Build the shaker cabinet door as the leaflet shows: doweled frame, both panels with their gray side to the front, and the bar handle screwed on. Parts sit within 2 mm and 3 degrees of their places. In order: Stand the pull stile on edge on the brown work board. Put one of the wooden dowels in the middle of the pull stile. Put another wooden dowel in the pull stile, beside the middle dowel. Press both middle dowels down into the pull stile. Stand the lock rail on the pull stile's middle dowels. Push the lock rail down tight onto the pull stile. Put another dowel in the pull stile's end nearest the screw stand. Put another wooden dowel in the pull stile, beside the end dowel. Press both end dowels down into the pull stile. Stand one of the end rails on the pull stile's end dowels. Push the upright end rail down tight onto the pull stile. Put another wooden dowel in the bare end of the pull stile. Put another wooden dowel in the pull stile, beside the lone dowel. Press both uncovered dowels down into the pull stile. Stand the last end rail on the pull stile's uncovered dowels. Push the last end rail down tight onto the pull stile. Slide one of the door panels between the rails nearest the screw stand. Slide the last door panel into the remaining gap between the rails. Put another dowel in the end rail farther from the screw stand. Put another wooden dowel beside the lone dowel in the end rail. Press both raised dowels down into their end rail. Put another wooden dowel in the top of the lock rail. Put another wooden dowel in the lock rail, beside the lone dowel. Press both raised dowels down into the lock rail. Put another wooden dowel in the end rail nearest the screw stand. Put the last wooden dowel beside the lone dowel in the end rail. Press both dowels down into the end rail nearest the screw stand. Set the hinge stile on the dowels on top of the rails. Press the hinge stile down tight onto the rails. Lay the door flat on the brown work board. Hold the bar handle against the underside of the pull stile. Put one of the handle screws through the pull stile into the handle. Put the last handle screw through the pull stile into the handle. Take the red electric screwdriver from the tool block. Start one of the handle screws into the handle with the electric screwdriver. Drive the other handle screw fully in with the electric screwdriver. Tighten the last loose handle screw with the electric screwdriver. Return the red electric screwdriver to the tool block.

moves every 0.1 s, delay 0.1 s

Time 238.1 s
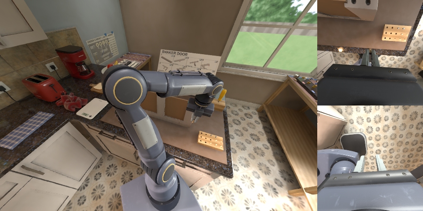C544 R586619180499600500541500409032e530567126 L545612339498600504592503462007e479535306 E565545

L456465518e486501473
L457467520499499501500
L456468522499499501500
L456470524
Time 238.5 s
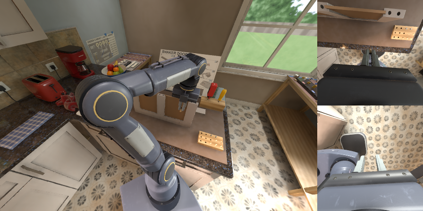C544 R586619180499600500541500409032e530567126 L527597347497600502593503462007e472536294 E565545

L456473525499500501500
L455475527
L454477529499499501500
L454480531499499501500
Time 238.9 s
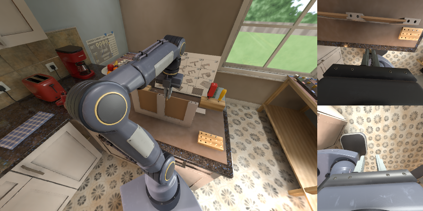C544 R586619180499600500541500409032e530568126 L509586357497600501593503462007e471536291 E565545

L455483532
L455487534499500501500
L455491535499500500500
L456497536
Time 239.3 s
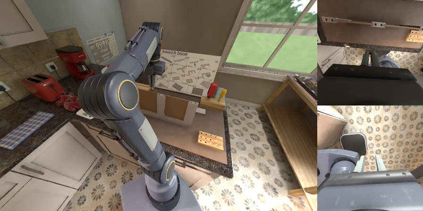C544 R586619180499600500541500409032e530568126 L491579371497600498593502463007e476535296 E565545

L455502538500499500500
L458508538
L460513538501500499500
L461519538
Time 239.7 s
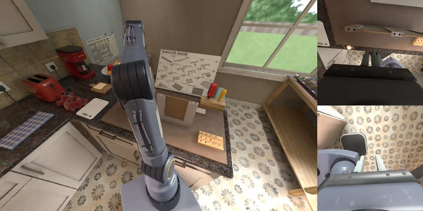C544 R586619180499600500541500409032e530568126 L473580386498600498593501463007e485535310 E565545

L464524537501500499500
L469528533501500499500
L475529527
L485525516
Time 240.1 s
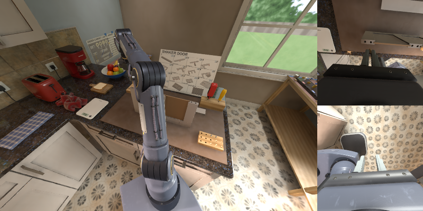C544 R586619180499600500541500409032e530568126 L459590400500600498593499463007e492543330 E565545

L494521507501500500500
L500511501
L501504499
L500500499
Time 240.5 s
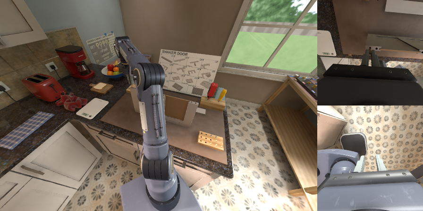C544 R586619180499600500541500409032e530567126 L456598404500600499593500463007e492547335 E565545

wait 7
L501500499
hold
hold
hold
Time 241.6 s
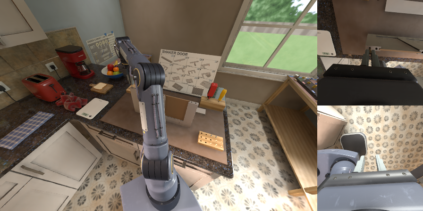C544 R586619180499600500541500409032e530567126 L456598404500600499593500463007e492546335 E565545

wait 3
L499503499501500499500
L499508498503500499500
L499510498
L500510499501500500510
L500509500500500500508
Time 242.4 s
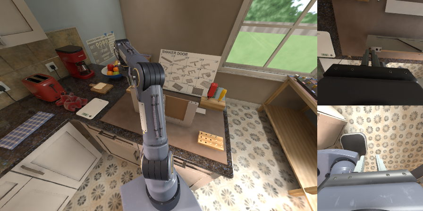C544 R586619180499600500541500409032e530567126 L456601403501600502593500463007e492545333 E565545

L500507500
L500505500
hold
hold
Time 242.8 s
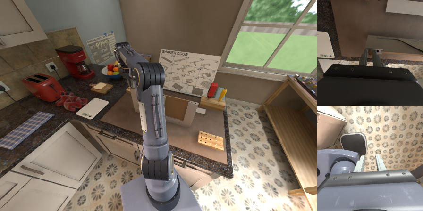C544 R586619180499600500541500409032e530567126 L456604403501600502593500463015e492545333 E565545

hold
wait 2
L500491499
L502482498
L508474490
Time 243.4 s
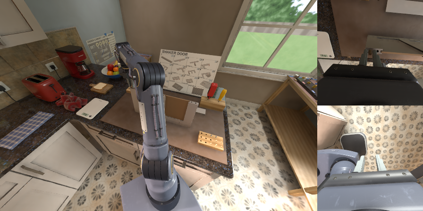C544 R586619180499600500541500409032e530567126 L456603403501600502593500463015e492545333 E565545

L517470480
L527473469499500500500
L534480462498500499504
L539486459
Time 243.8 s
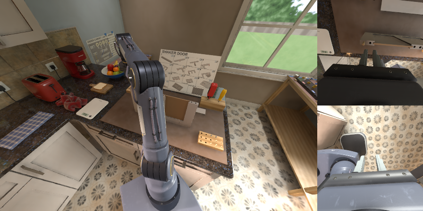C544 R586619180499600500541500409032e530567126 L462592396501600501593500463015e491540323 E565545

L540490460
L542494460499500500500
L543497461
L545502463e483500469
